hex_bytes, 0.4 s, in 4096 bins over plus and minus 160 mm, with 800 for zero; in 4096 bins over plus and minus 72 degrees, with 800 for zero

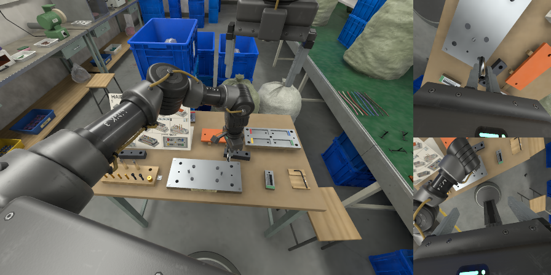R 105 170 315, 0 100 0, 96 0 -29, 110. L 104 605 440, 0 100 0, -27 0 96, 15. Base. Camera 758, 0 76 66, 100 0 0

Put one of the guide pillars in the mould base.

80080080080080080000074C7D397D800800800FFF800800800
